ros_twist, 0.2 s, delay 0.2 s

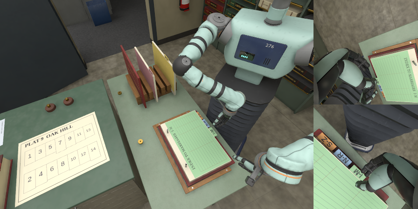R 328 -25 928, 61 -35 -71, -62 36 -70, 22, tips 12 22 105, 17 56 106, 4 57 105. L 545 127 1109, -20 -76 -62, 18 -65 74, 30, tips 12 -18 104, 17 -60 105, 3 -60 105. Base. Camera 860 63 1736, -45 -43 -78, -60 80 -9

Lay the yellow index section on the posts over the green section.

right_twist: {linear: {x: -0.022, y: -0.178, z: 0.126}, angular: {x: 0.12, y: 0.19, z: 0.01}}
right_gripper: {position: 0.022}
right_thumb: {thumb_x: 0.000, thumb_y: 0.000, thumb_z: 0.000}
right_index: {index_x: 0.000, index_y: 0.000, index_z: 0.000}
right_middle: {middle_x: 0.000, middle_y: 0.000, middle_z: 0.000}
left_twist: {linear: {x: 0.000, y: -0.002, z: 0.000}, angular: {x: 0.00, y: 0.00, z: 0.00}}
left_gripper: {position: 0.030}
left_thumb: {thumb_x: 0.000, thumb_y: 0.000, thumb_z: 0.000}
left_index: {index_x: 0.000, index_y: 0.000, index_z: 0.000}
left_middle: {middle_x: 0.000, middle_y: 0.000, middle_z: 0.000}
cmd_vel: {linear: {x: 0.000, y: 0.000}, angular: {z: 0.00}}
